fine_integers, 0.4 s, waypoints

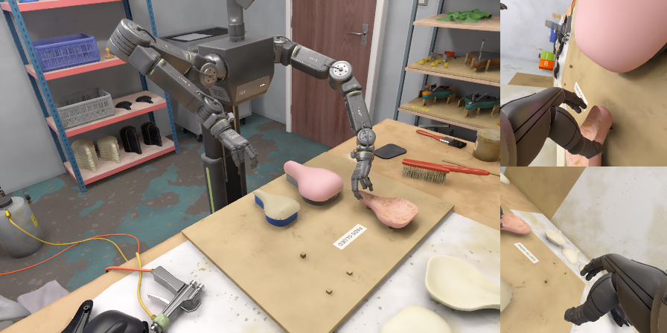R 415 -349 309, 24 0 -97, 97 0 24, 58, tips 13 4 104, 20 74 105, 5 74 105, -9 34 55, -18 33 50. L 632 45 83, 52 -5 -85, 10 100 0, 60, tips 13 -3 105, 20 -75 106, 5 -76 105, -8 -34 56, -18 -32 49. Base. Camera 1064 -960 831, -62 60 -51, 72 69 -6
41504,-34906,30916,20902,20969,2569,5826,1282,357,10447,1993,7442,10542,495,7444,10548,-855,3370,5545,-1801,3281,4992,63151,4453,8306,1298,25860,-341,5952,1289,-350,10471,1986,-7537,10558,527,-7586,10501,-821,-3392,5554,-1824,-3247,4949,0,0,0

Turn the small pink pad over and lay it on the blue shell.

41510,-34828,30884,20885,20938,2669,5824,1293,438,10444,1990,7439,10531,492,7460,10550,-861,3380,5452,-1747,3307,4913,63092,4468,6614,1272,25831,-317,5967,1276,-228,10454,1987,-7533,10560,530,-7580,10551,-823,-3396,5599,-1795,-3257,4926,-23,-21,-1
